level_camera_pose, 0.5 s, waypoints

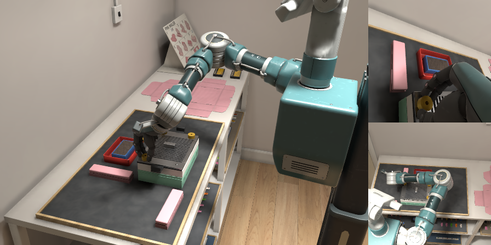R -112 631 945, -1 100 1, -67 -1 74, 20, tips 16 27 124, 24 63 126, 5 63 126, -10 42 56, -22 42 51. Base. Camera 743, 1 48 88, 100 -2 0
R472658486499600501433499574020t500500500i500500500m500500500r500500500l500500500 B500500500

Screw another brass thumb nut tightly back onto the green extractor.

R472657486500600500402500479042t499490500i500512499m500512499r500499504l500498504
